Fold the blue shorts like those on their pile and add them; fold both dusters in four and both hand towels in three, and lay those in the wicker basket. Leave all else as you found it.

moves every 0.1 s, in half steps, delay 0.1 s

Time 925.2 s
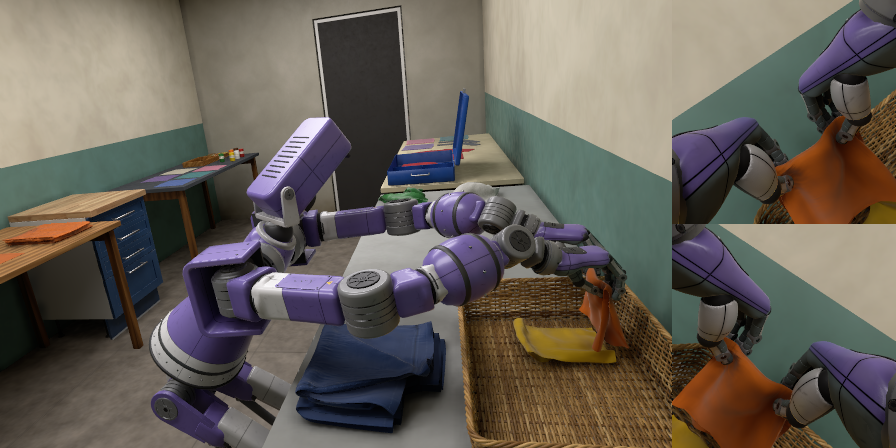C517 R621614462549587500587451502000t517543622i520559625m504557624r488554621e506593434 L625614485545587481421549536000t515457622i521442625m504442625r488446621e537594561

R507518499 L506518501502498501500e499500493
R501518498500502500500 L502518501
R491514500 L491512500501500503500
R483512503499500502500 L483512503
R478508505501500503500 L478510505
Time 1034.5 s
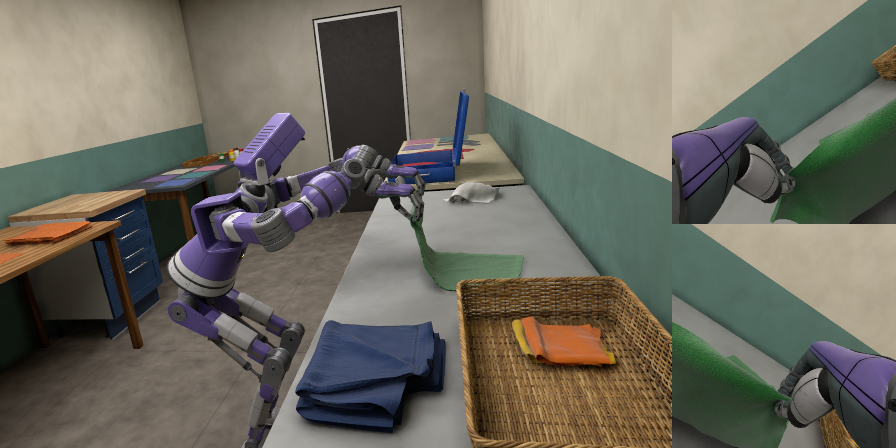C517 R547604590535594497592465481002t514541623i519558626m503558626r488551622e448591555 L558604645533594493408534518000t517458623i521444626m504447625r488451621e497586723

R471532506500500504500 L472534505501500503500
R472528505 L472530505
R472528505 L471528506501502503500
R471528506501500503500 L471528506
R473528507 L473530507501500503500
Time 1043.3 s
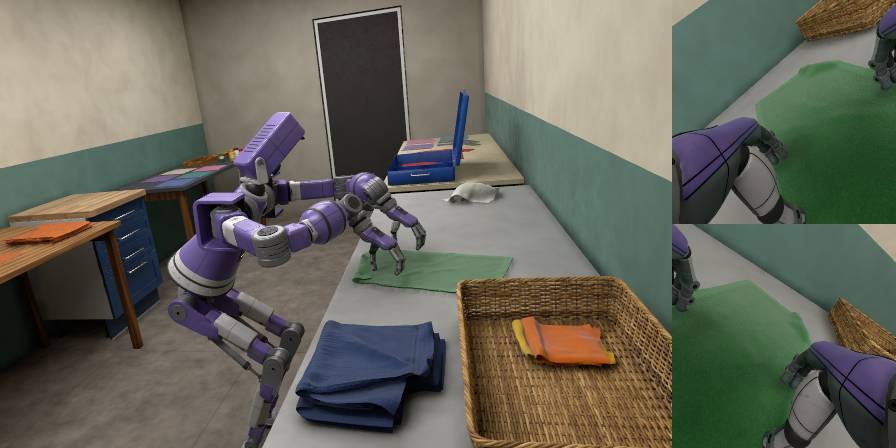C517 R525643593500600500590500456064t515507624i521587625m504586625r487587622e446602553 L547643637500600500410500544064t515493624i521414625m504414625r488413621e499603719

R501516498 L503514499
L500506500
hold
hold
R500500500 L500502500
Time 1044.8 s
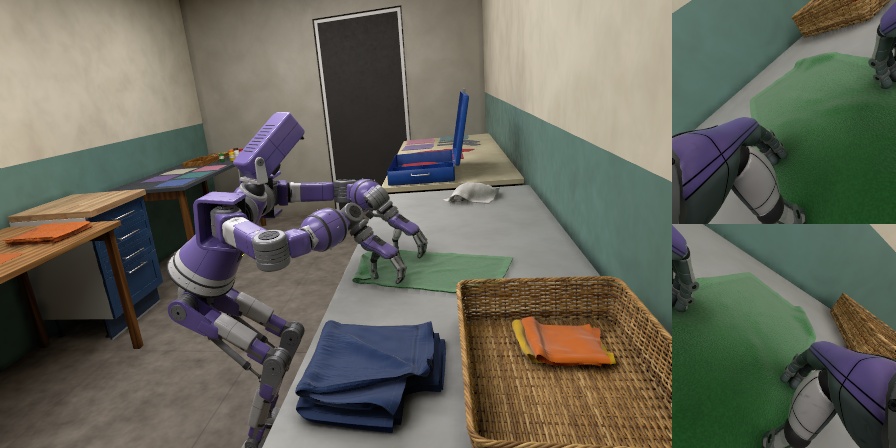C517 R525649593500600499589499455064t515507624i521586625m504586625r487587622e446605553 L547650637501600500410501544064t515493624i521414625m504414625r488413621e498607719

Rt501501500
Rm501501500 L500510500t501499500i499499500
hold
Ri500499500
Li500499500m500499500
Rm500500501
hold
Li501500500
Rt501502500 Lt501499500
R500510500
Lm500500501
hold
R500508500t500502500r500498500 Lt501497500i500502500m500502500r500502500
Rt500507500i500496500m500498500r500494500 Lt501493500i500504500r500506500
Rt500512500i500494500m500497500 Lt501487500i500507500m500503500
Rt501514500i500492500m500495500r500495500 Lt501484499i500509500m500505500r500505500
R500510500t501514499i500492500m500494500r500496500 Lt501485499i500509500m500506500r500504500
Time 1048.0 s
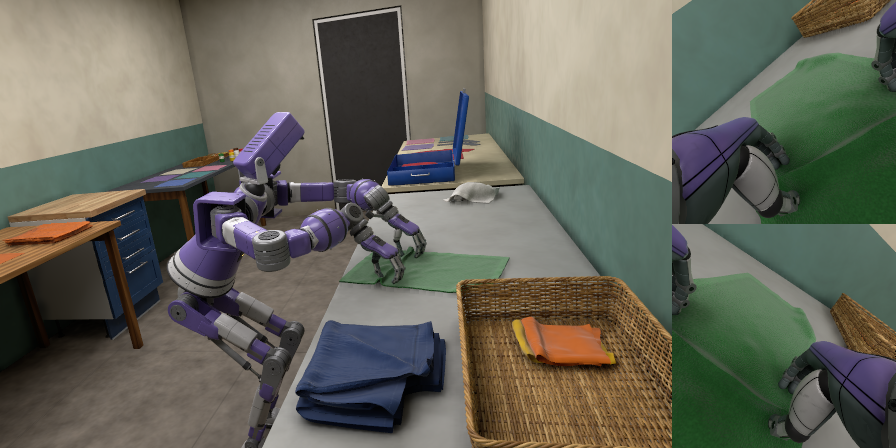C517 R526650593501600499589499455032t516528623i521573625m504576624r488575622e446605553 L547650637501600500410501545032t515472623i521427625m504423625r488425621e498607719

R500508500t500503500i500495500r500494500 Lt500496499i500505499m500505500r500505500
Rt500497502r500494500 L499508502t500503501i500501500r500502500
Rt499496502m500497501r500495500 L500510500t499510502i500496501m500499501r500498500
R499510502t499495502r500496500 Lt499514503i500494502m500498501r500496500
Ri500500501r500497500 Lt499514503i500493502
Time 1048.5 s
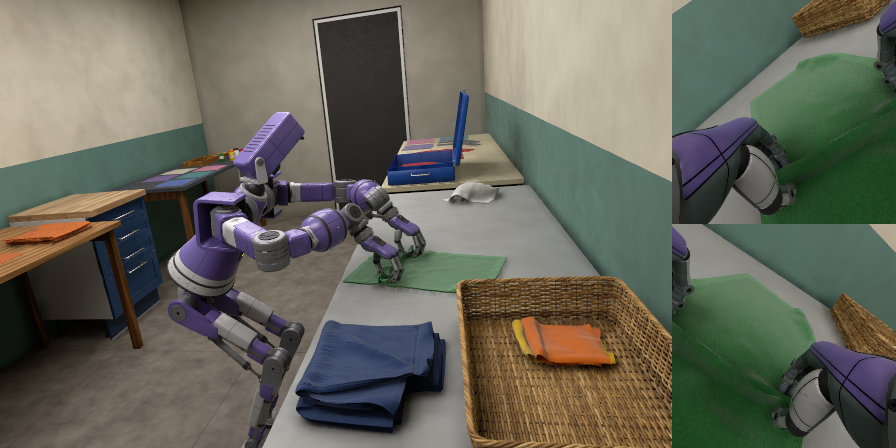C517 R526650593501600499589499455020t516533623i521567624m504569624r488567622e446605553 L548650637501600500410501545024t516469622i521432624m504429624r488429622e498607719

Rt500496501r500497500 Lt500512502i500493501m500497501
Rt500496501 Lt500507501i500497501m500499501r500501500
Rt500495501i500501500r500501500 Lt500505501i500498501m500500502r500502500
Rt500493501i500503500m500502500r500506500 Lt500498500i500501500m500499501r500505500
R498510499t500492501i500505500m500503500r500508500 L499510502t501491499i500503499m500501500r500505500
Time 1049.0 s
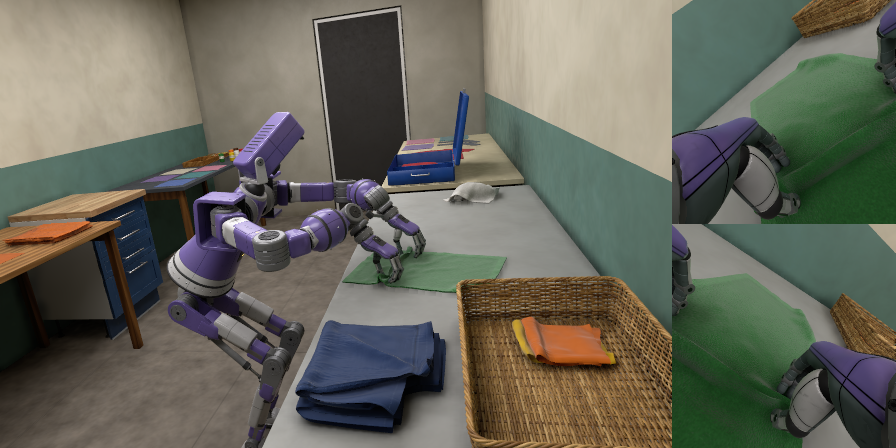C517 R526650593501600499589499455022t515530623i521567625m504568625r488564622e446605553 L548650637501600499410501545036t515479624i521428625m504428625r488428621e498607718

Rt500492501m500504501 Lt501488498i500505499m500502499
Rt499492501i500505501 Lt501491498m500502499
Rt499497501i500503501r500499500 Lt501493499i500504500m500502500r500502500
R500508500t500504500i500499500m500500501r500495500 Lt501493498i500505499m500503500
Rt501509499i500496499m500499500 L500510500t500494499r500502500
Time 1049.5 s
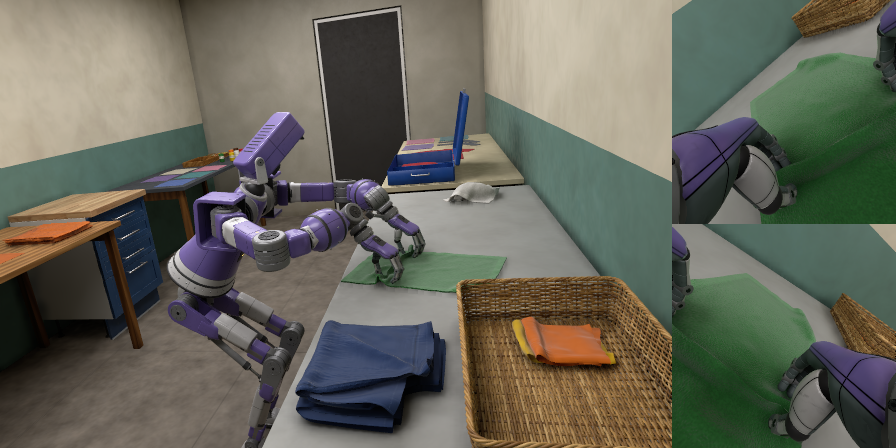C517 R526649593501600500589499455030t515525624i521571625m504570625r488571622e446605553 L547650637501600500410501545021t516468622i521433625m504430624r488433621e498607719

R500510500t501510498i500495499m500498500 Lt500498500i500503500r500502500
Rt501510498i500494499m500497499r500498500 Lt499499500m500502500r500502500
Rt501511497i500493499m500496499r500498500 L499510502t500498500i500502500m500502500r500502500
Rt501511497i500493499m500496500r500498500 Lt500496499i500504499m500503500r500502500
Rt501511496i500492498m500496499r500498500 Lt501491498i500507499m500504500
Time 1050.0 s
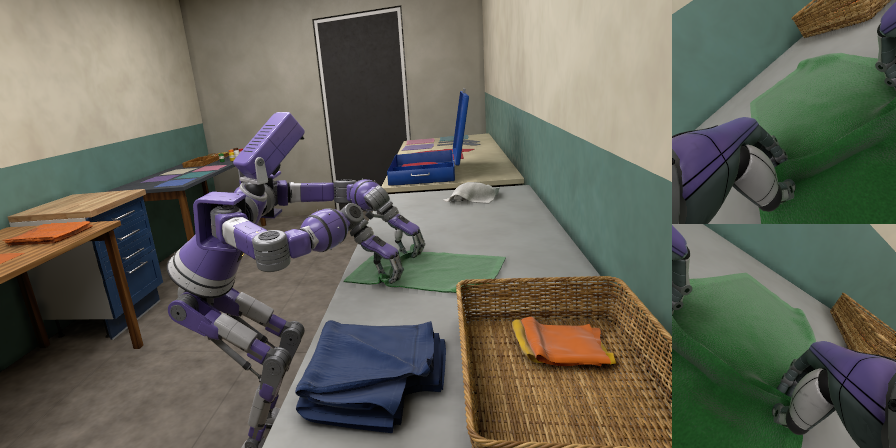C517 R526650593501600499589499455009t516540621i521563624m504566624r488565622e446605553 L548650637501600499410501545011t516462621i521437624m504434624r488436621e498607719

Rt500509497m500496500r500497500 Lt501490497i500507499m500504500r500502500
R499508502t500509497i500493499m500496500 Lt501490497i500507499m500504500r500502500
R499510502m500497500r500498500 L498512499t501491497i499508498m500504500r500503500
Ri499493498m500497500r500498500 Lt501494498i499507498r500503500
Rt501510497i499492498m500497500r500497500 Lt501492498i499508498
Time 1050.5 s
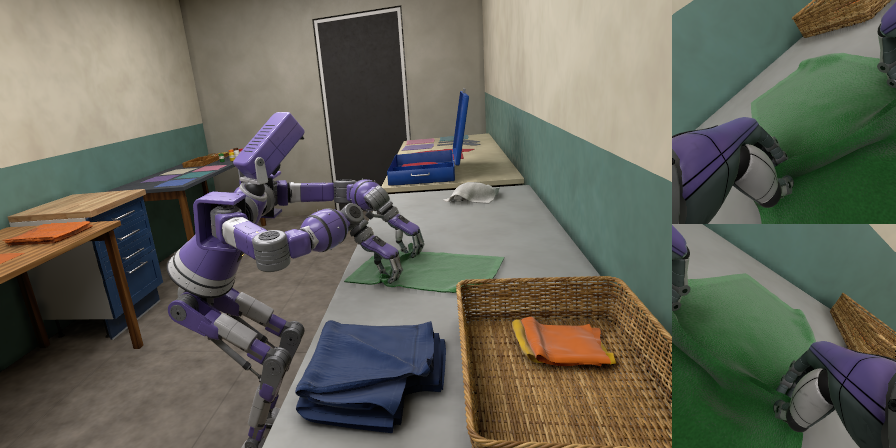C517 R526650593501600499589499455005t516541621i521561624m504562624r488562622e446605553 L548650637501600499410501544004t515458621i521439624m504438624r488439621e498607719

Rt501511496 L499510502i500508498m500503499r500502500
Ri500491498m500497500 Lt502490496i500509497
R498510499t501512495i500490497m500496499r500498500 Lt502488495i500510497m500504499r500502500
hold
Rt501513495
Li499511497m500504499
Lt502488495
Rm500496499 Lr500501500
Lt502487495m500504499
Li500511496
Lr500501500
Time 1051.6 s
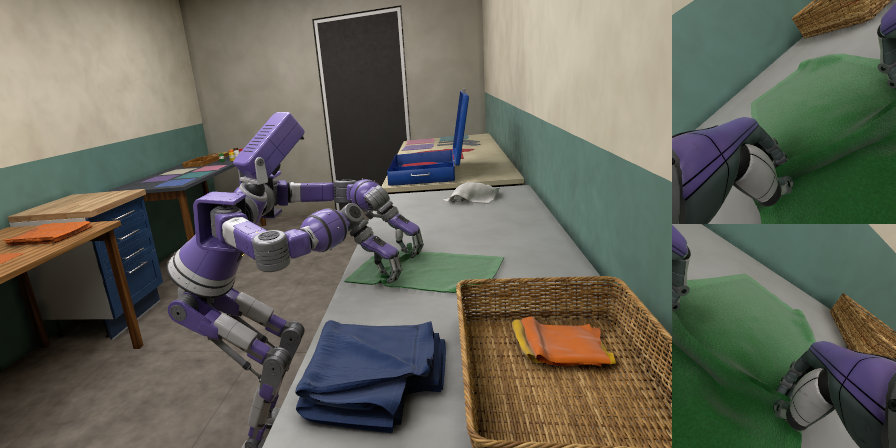C517 R526650593501600500589499455004t516542622i521561625m504560624r488558622e446605553 L548650637501600499410501545003t515458622i521440625m504440624r488444621e498607719

Ri500490497r500499500 Lm501505498
hold
Li499511496
R499508502
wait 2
R500502500 L499504502
R500494500 L499496502
R500488500500500500500 L500488500
R500482500t501514495i499490497m501496499 L501482498500500500500
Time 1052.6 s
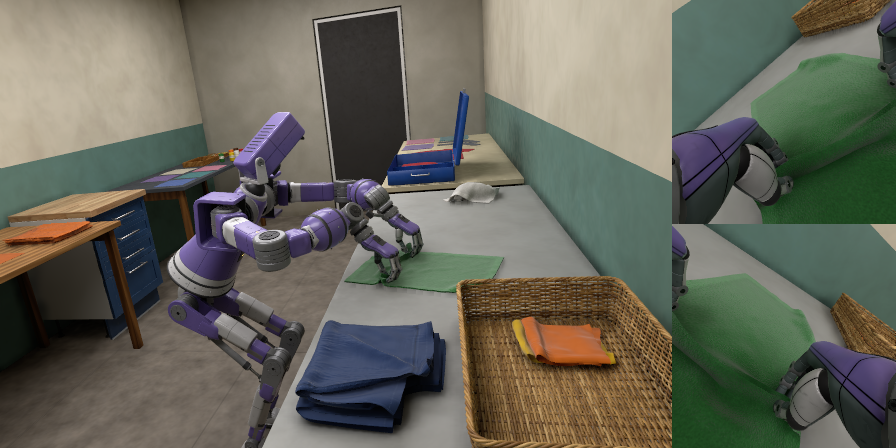C517 R526649593500600500589500455004t517541622i521561625m504560624r488557622e446605553 L548649637500600500410500545002t515458622i520441625m505440624r488444621e498607719

R500480500 L501480498
R500480500i499489496r500499500 L500480500
R502482501t501514494m500495498 L500480500
R502482501 L500480500
R502484501499500497500 L501484498501500498500
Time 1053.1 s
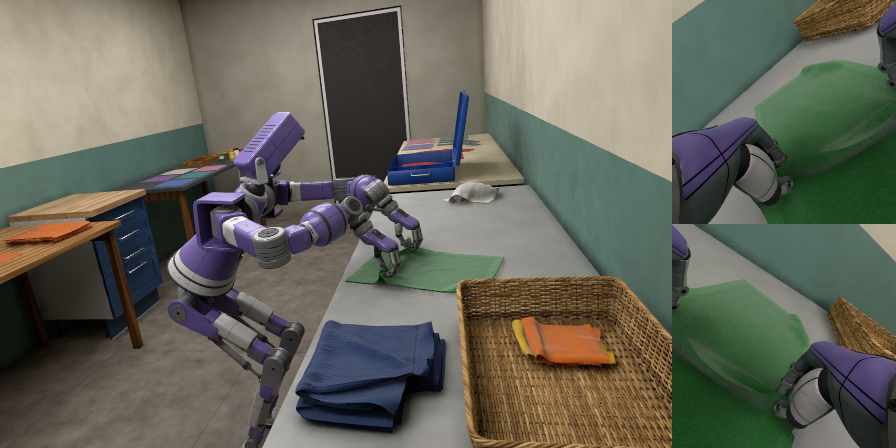C517 R526644593500600499589499455004t516542622i521561625m504560625r488556622e446603553 L548644637500600500410500545002t515458622i520441625m505440624r488444621e499605718

R501484498 L503486499499500497500
R503476497499500497500 L505478498499500497500
R505466498497500497500 L507466499497500497500
R507454499496500494500t501514494 L509454495496500494500
R508444497497500492500 L511444496497500492500e500470500
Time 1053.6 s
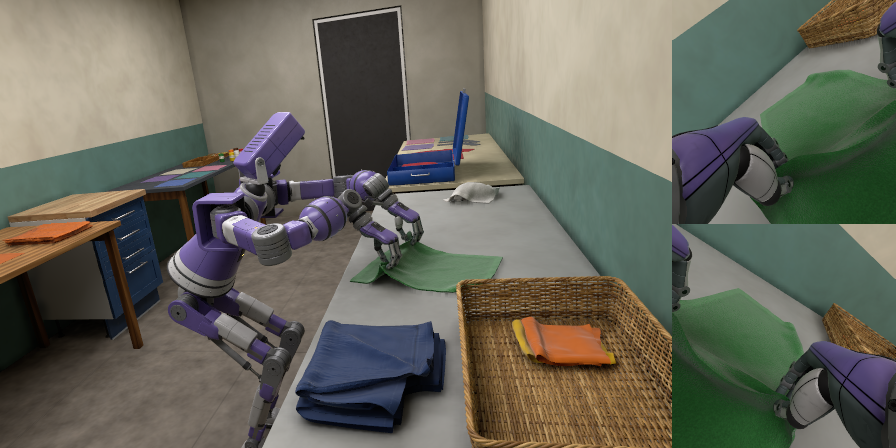C517 R527636592504600498589495455003t516542622i521561625m504560625r488556622e447600554 L549636636504600498411504544002t515458622i520441625m505440624r488444621e499601718

R509440495497500492500 L511438494497500492500e500464496
R511436496497500492500 L511436494495500491500
R511438496494500493500 L511438494495500491500
R511438496494500493500 L511440496497500492500t502487495
R511436494495500491500 L511436496497500492500
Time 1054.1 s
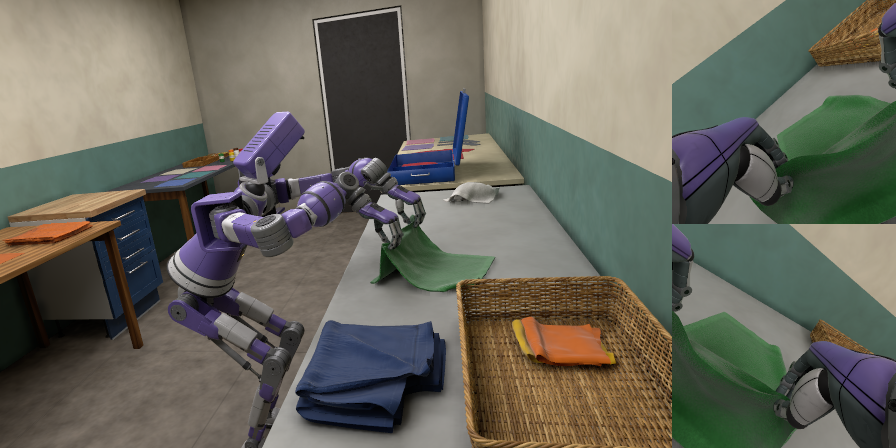C517 R530621591510599494589488456003t516542622i521561625m504560625r488556622e448595554 L552621635511599495411512544002t515458622i520441625m505440624r488444621e499595717

R511438494497500492500 L509436495495500491500
R511440494497500492500 L509438495494500493500
R513438495495500491500 L511438496495500491500e497468492
R513438495495498491500 L511440496495498491500e495466496
R513438495496496489500e500476504 L509438495496496489500
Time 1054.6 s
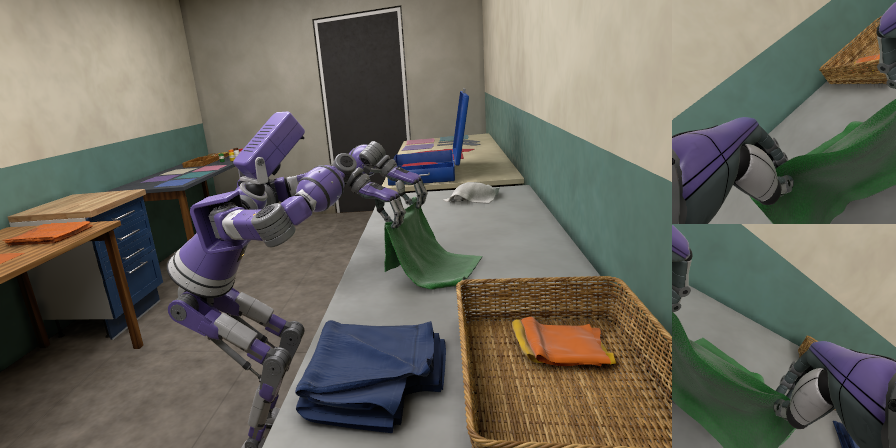C517 R533604590518598491588480456003t516543622i521561625m504560625r488556622e449588556 L555604633518598491412520544002t515457622i520440625m505440624r488444621e498588715

R512438492496494489500e498470505 L509438495496496489500i500511496
R513434491494494489500 L509432495496494489500
R512444492495496491500 L509444495495494491500
R517438492496496489500 L511438496496494489500
R517438492496494489500 L509438495496496489500
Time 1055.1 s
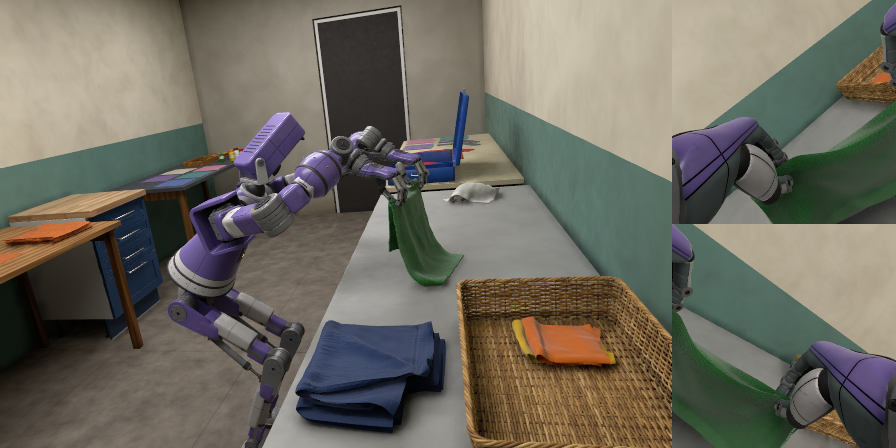C517 R537588588527596488587471461003t517543622i521562625m504560625r488556622e450582558 L558588632527596488412529538002t516457622i521440625m505441624r488444621e497579712

R515438491496494489500i500487496 L506438496496496489500
R515440491496494489500 L504440495495494491500
R517440492494494489500 L503440497496494489500
R519440493496492489500r500499500 L501440498497494488500
R518440495499490488500 L498440499499492488500
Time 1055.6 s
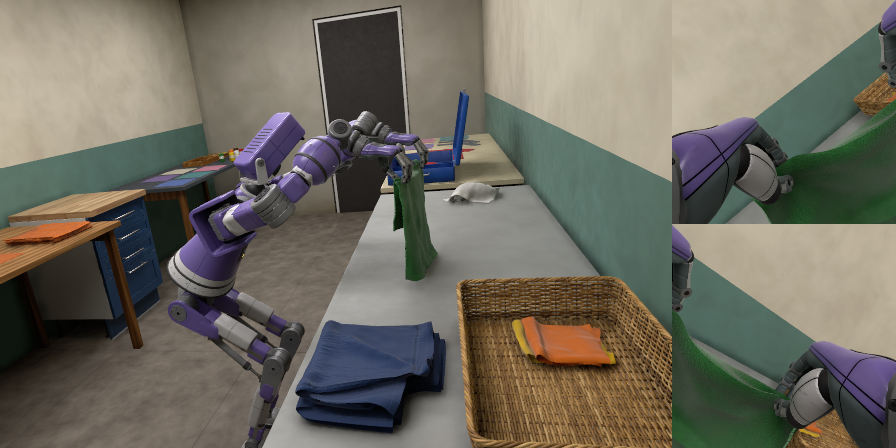C517 R542572585536592486586461467003t517543622i522562626m504560625r488556622e451576561 L560572631536592487414538533001t516457622i521440625m505441624r488444621e494572707

R519440493499490488500 L496440498499490488500
R520442494499488488500 L496440498501490487500
R522440495500486487500 L494440499501488487500e481460478
R521440492501486487500 L492440498503488488500
R521442492501486487500 L489442499501490487500
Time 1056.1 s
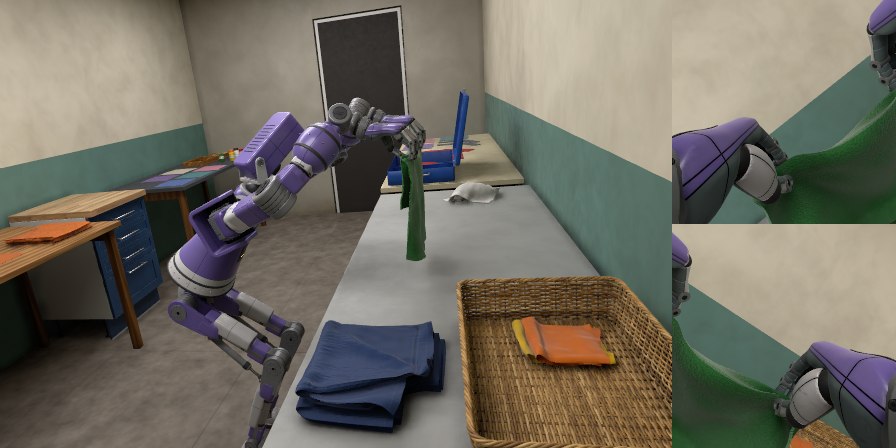C517 R548555584547588490585452477003t518543622i522562626m504560625r488555622e452571564 L559556631547588491416547525001t515457622i521440625m505441624r488444621e490564702

R523448493501488489500 L491448500502490490500
R520454494501490489500 L493454501502490492500
R515464496500490491500 L491462500502494492500
R511474496 L493474501501496494500
R507484499500496496500 L496486500500496496500
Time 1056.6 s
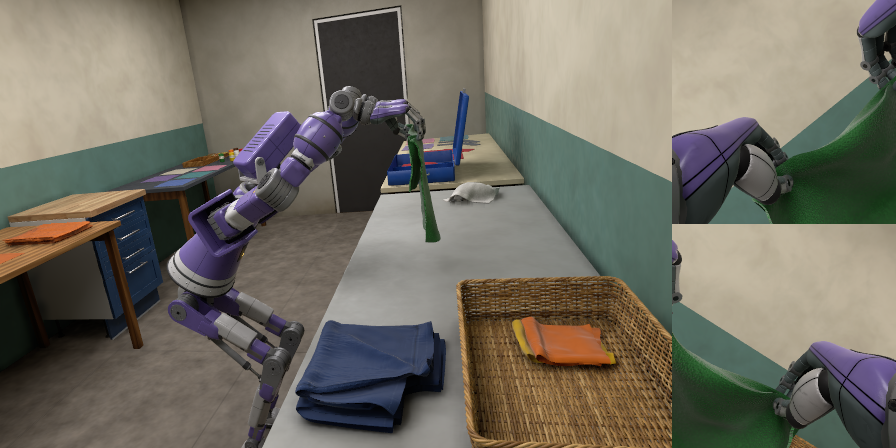C517 R553543583554584496583446485003t518543622i522562626m504560625r488555622e454567568 L557543631554584496418554520001t515457622i521440625m505440624r488444621e485557697

L498494499501498498500
hold
R500500500 L500498500
hold
hold
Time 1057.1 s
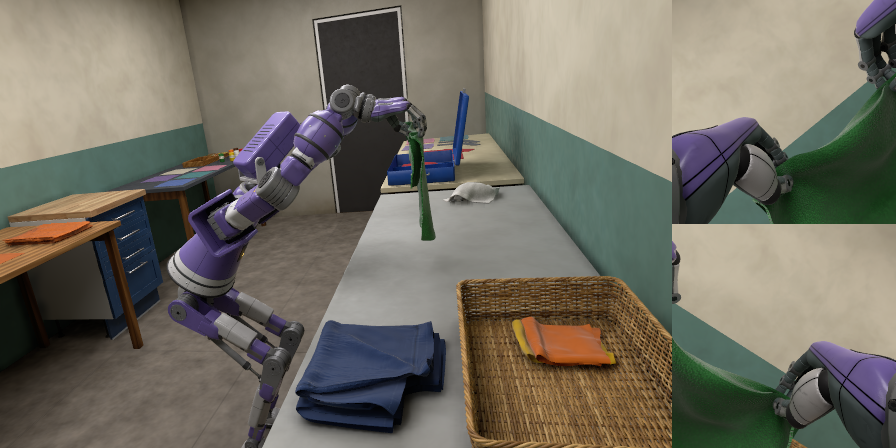C517 R553542583556583497582445486002t518543622i522562626m504560625r488555622e454566569 L557542631555583497418555519001t515457622i521440625m505440624r488444621e485556696

hold
hold
hold
hold
hold
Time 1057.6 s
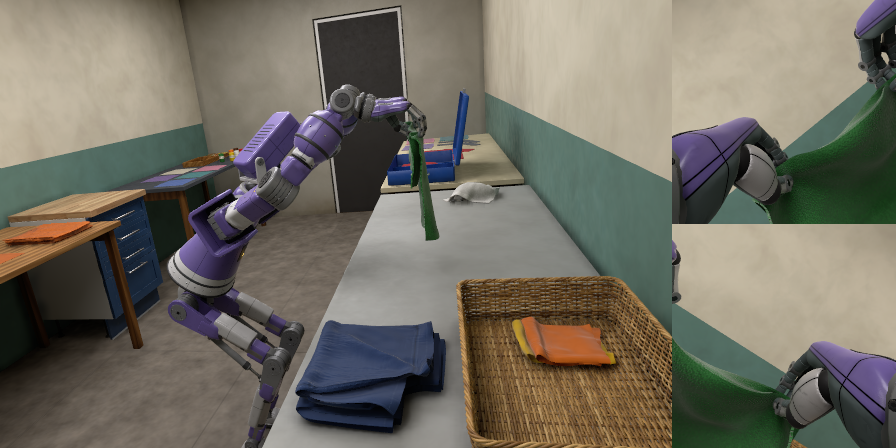C517 R554542583556583497582444486002t518543622i522562626m504560625r488555622e454566569 L557542631555583497418555519001t515457622i521440625m505440624r488444621e485556696

hold
hold
hold
hold
hold
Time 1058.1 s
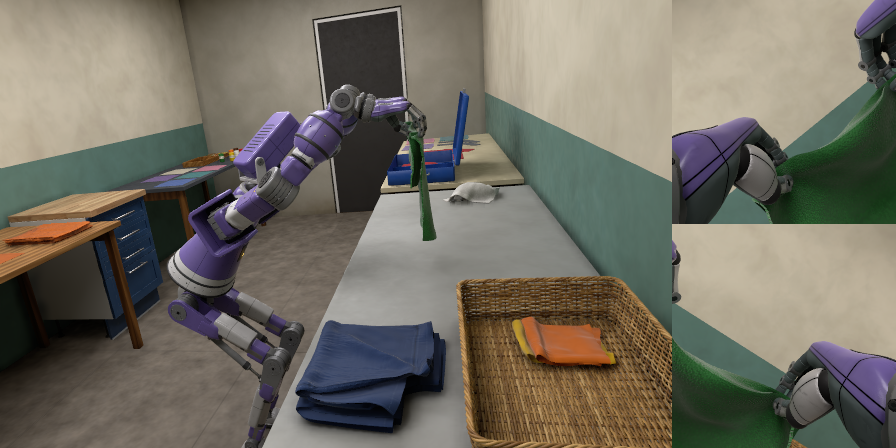C517 R554542583556583497582445486002t518543622i522562626m504560625r488555622e454566569 L557542631555583497418555519001t515457622i521440625m505440624r488444621e485556696

hold
hold
hold
hold
hold
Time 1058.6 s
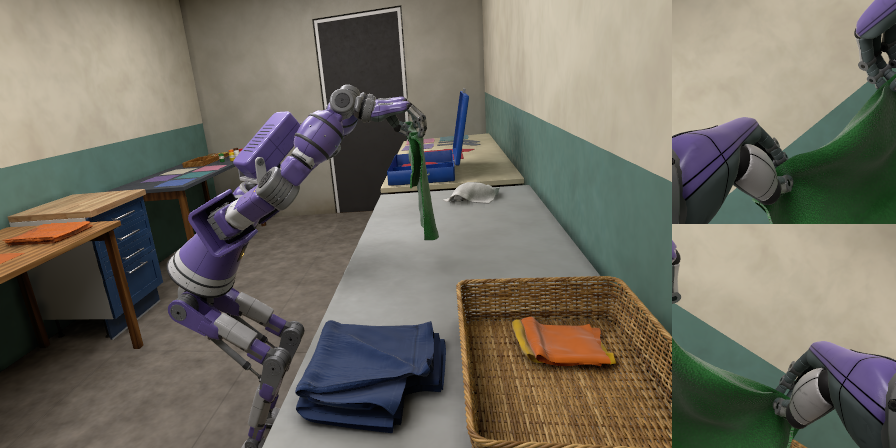C517 R554542583556583497582445486002t518543622i522562626m504560625r488555622e454566569 L557542631555583497418555519001t515457622i521440625m505440624r488444621e485556696

hold
hold
hold
hold
hold
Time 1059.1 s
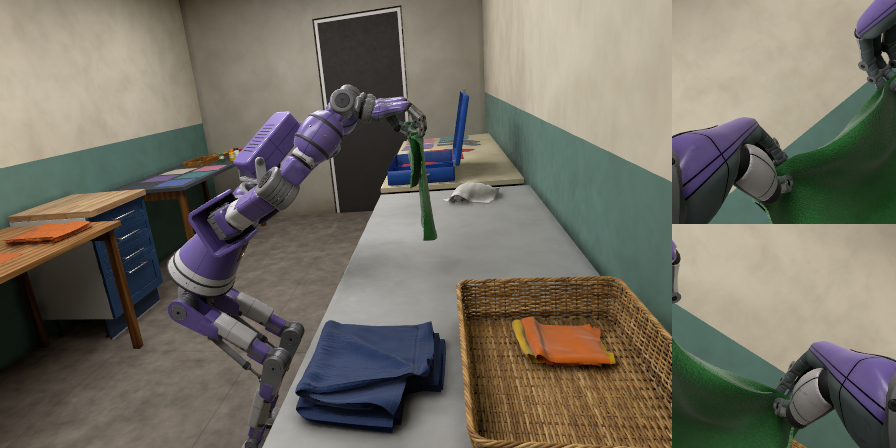C517 R554542583556583497582445486002t518543622i522562626m504560625r488555622e454566569 L557542631555583497418555519001t515457622i521440625m505440624r488444621e485556696

R500494500 L498496499
R498490499 L497490501
R496482500 L495480502499500497500
R495474502 L494474504
R494470504499500497500 L492470503499500497500
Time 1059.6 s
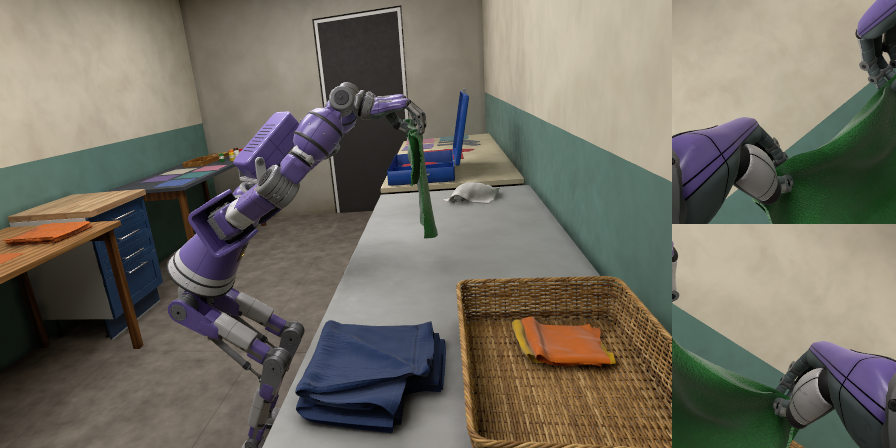C517 R553539583556583497582444486002t518543622i522562626m504560625r488555622e454565570 L556539631556583497419555519001t515457622i521440625m505440624r488444621e484555696

R495472502 L494470504499500497500
R496478500499500497500 L495478502
R497486501 L497486501
hold
R500498500
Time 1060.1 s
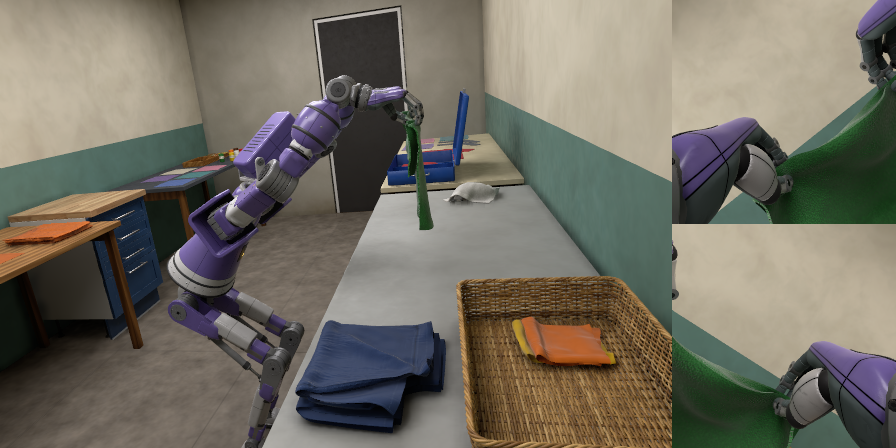C517 R552534583557582496581443486002t518543622i522562626m504560625r488555622e454562573 L555534632557582497420556519001t515457622i521440625m505440624r488444621e481552694

hold
hold
hold
hold
hold
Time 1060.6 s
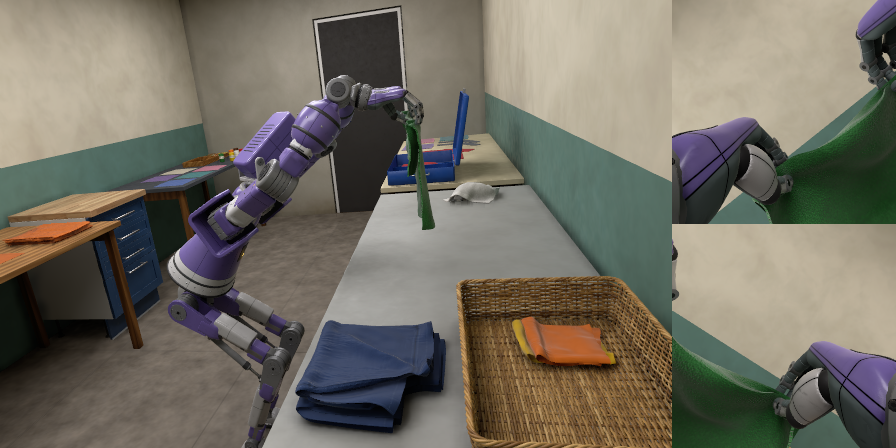C517 R552534583557582496581443486002t518543622i522562626m504560625r488555622e454561573 L555534632557582497420557519001t515457622i521440625m505440624r488444621e481552694

hold
B501499500
B502497500
B503494499
B504492498
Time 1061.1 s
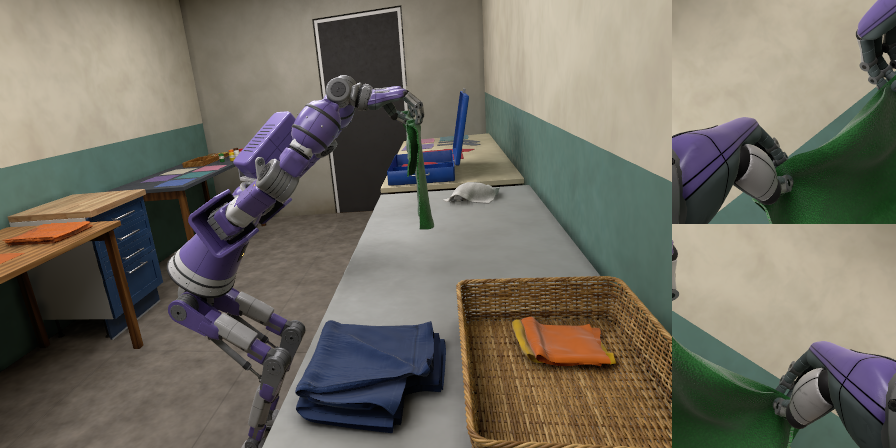C517 R552533582557582496581443486002t518543622i522562626m504560625r488555622e455561572 L555534631557582497420557519001t515457622i521440625m505440624r488444621e481552693

B505489498
B507486498
B508484498
B510482498
B511480497
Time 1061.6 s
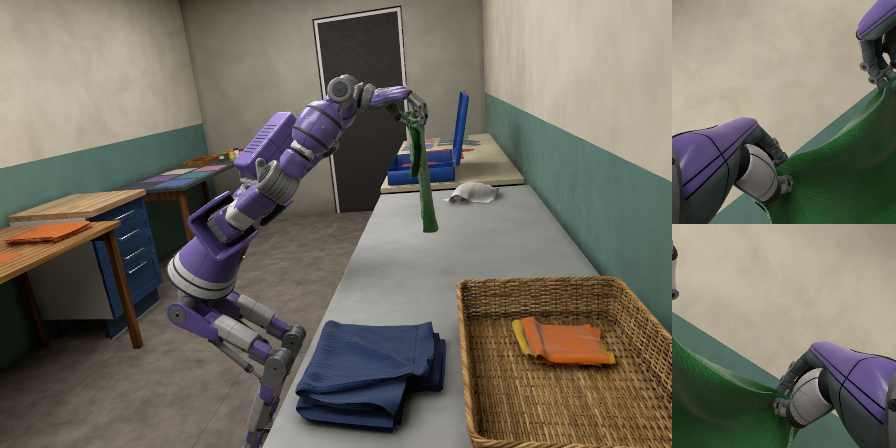C517 R554534572557582496581443486002t518543622i522562626m504560625r488555622e456561563 L557534621557582496420557519001t515456622i521440625m505440624r488444621e484552683

B512478497
B512476496
B513473496
B515471496
B516470496
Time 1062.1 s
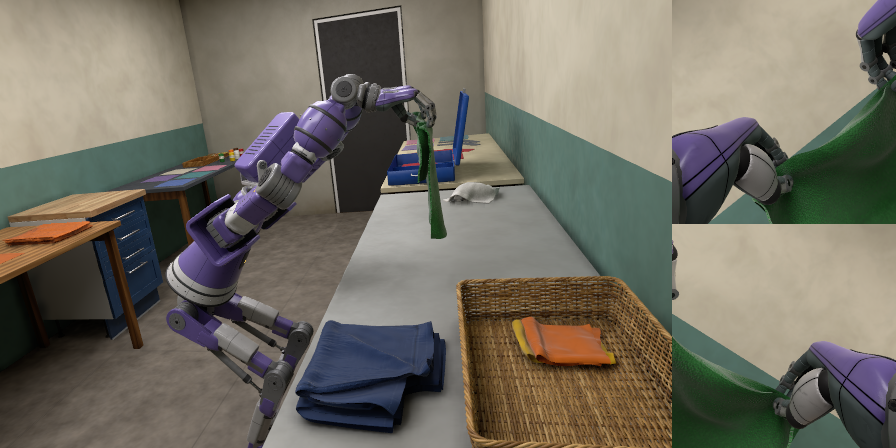C517 R556533558557582495581443485002t518543622i522562626m504560625r488555622e458561551 L560533607557582496420557520001t515456622i521440625m504440624r488444621e487552671

B517468495
B517467495
B518465495
B519464495
B520463494
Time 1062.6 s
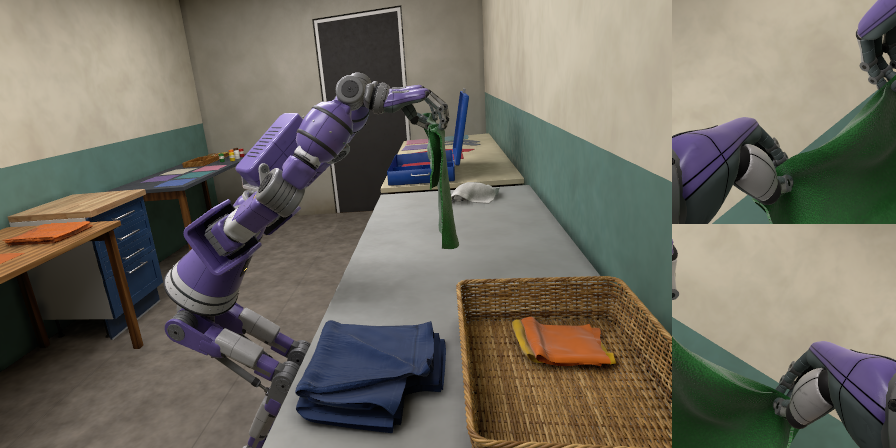C517 R560534536557582494580443483002t518543622i522562626m504560625r488555622e461561531 L564534585557582495420557522001t515456622i521440625m504440624r488444621e493552651

B520461494
B520460494
B521459494
B522458494
B522459494
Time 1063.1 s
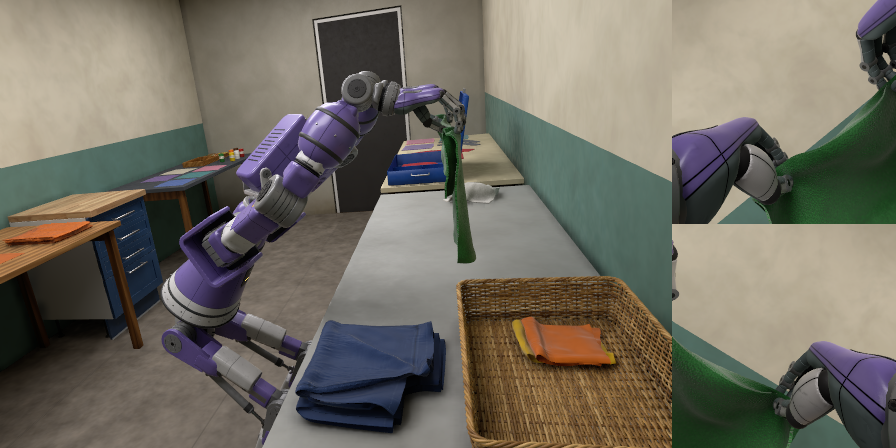C517 R563533509557582493580443482002t518543622i522562626m504560625r488555622e465561508 L569533558557582493421557523001t515456622i521440625m504441624r488444621e498552627

L500500500 B521459494
B521459494
B522458494
B522458494
B522458494
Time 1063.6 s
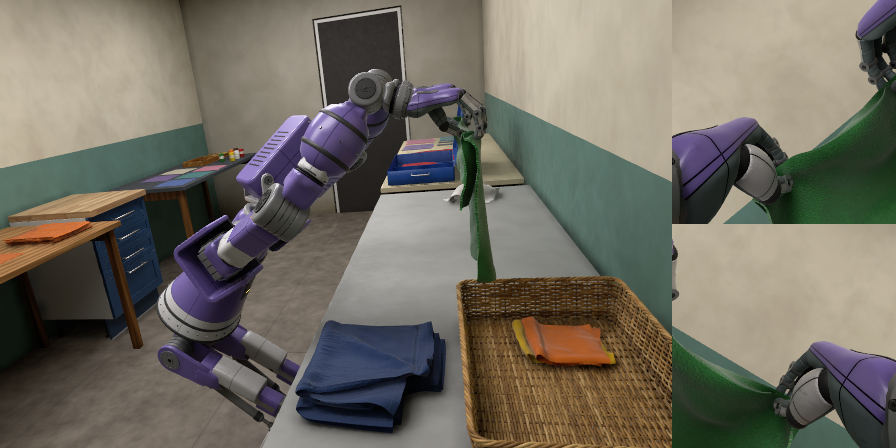C517 R566533482557582491580443480002t518543622i522562626m504560625r488555622e468561482 L573533531557582492421557525001t515456622i521440625m504441624r488444621e504552601

B521460494
B521460494
B520461495
B520461495
B519463495
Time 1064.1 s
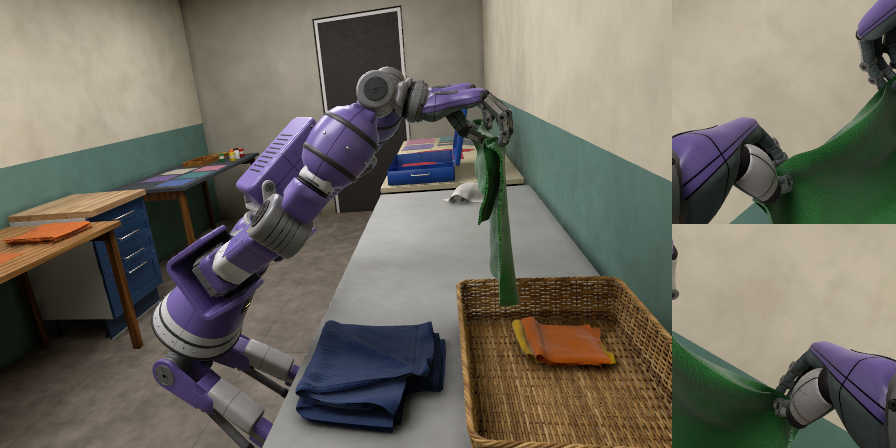C517 R569534455556582490579443478002t518543622i522562626m504560625r488555622e470561457 L577534504556582491422556527001t515456622i521440625m504441624r488444621e509552575

B518465494
B518466495
B517467495
B516469495
B515470495
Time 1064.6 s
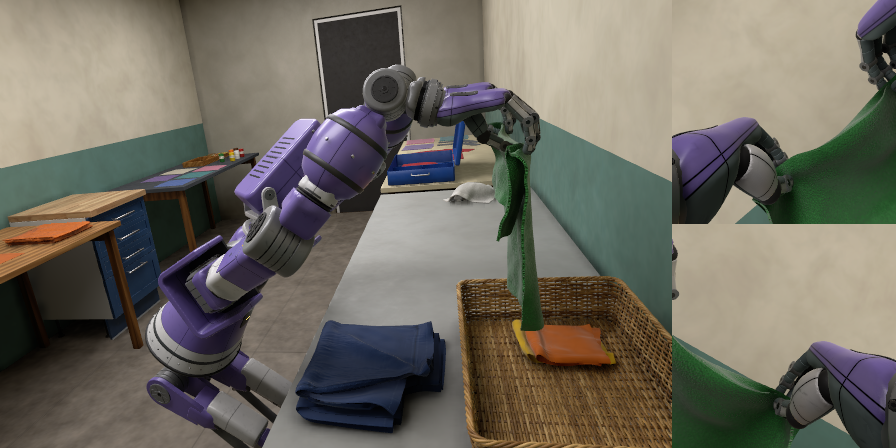C517 R570534431556582489579443477002t518543622i522562626m504560625r488555622e472561435 L579534480556582490422556528001t516456622i521440625m504441624r488444621e513552552

B515472496
B513474497
B512476497
B511478497
B511481497
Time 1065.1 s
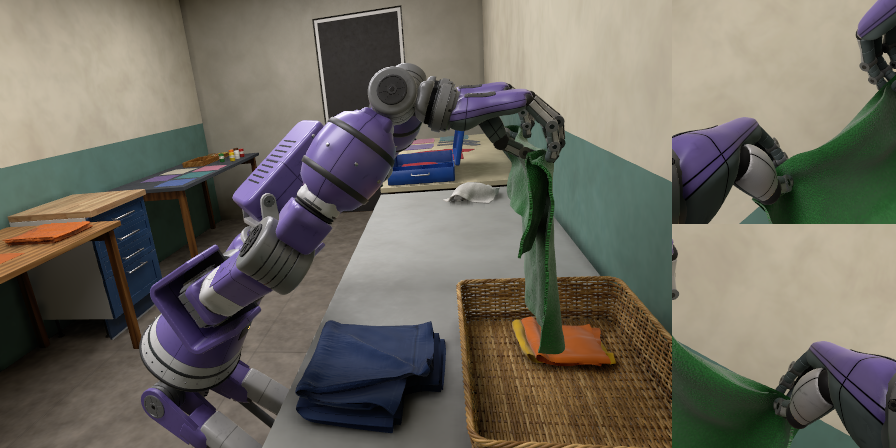C517 R571534414556582489579443476002t518543622i522562626m504560625r488555622e473561419 L581534462556582489423556529001t516456622i521440625m504441624r488444621e516552535

B509483497
B508485498
B506488498
B505490499
B504493499
